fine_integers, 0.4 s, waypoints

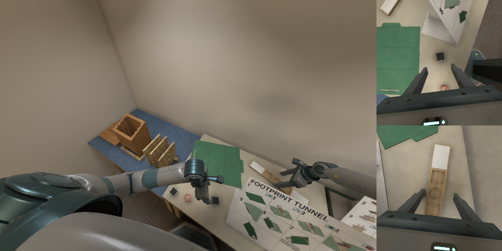R 613 -387 27, 13 26 -96, 90 -45 0, 94. L 354 8 117, 9 -28 -96, -96 -29 0, 76. Base. Camera 131 27 813, 65 25 -72, 36 -93 0
61278,-38655,2670,-25151,-15575,-3748,9400,35351,751,11734,23675,-17552,3528,7622,0,0,0

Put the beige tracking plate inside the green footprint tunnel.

61409,-38387,1745,-25199,-15578,-3818,9400,35304,728,11750,23672,-17554,3529,7622,5,13,2
